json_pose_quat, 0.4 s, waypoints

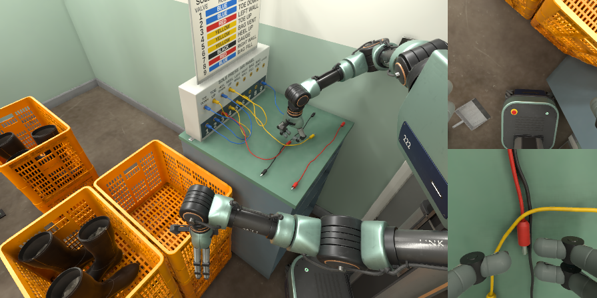R 301 -450 39, -7 -8 -99, 76 -65 0, 18, tips 0 -18 130, 12 17 131, -12 17 130. L 615 83 86, 0 0 -100, 0 -100 0, 126, tips 0 75 145, 12 -74 147, -12 -74 147. Base. Camera 528 387 823, 6 -69 -72, -100 -7 -2
{"right": {"position": [0.301, -0.450, 0.039], "rotation": [0.021, 0.908, 0.416, -0.051], "gripper": 0.018, "thumb": [0.000, -0.018, 0.130], "index": [0.012, 0.017, 0.131], "middle": [-0.012, 0.017, 0.130]}, "left": {"position": [0.615, 0.083, 0.086], "rotation": [0.001, -1.000, -0.001, 0.001], "gripper": 0.126, "thumb": [0.000, 0.075, 0.145], "index": [0.012, -0.074, 0.147], "middle": [-0.012, -0.074, 0.147]}, "base": [0.000, 0.000, 0.000]}

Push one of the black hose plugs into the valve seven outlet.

{"right": {"position": [0.302, -0.451, 0.036], "rotation": [0.022, 0.907, 0.417, -0.050], "gripper": 0.019, "thumb": [0.000, -0.019, 0.130], "index": [0.012, 0.018, 0.130], "middle": [-0.012, 0.018, 0.131]}}
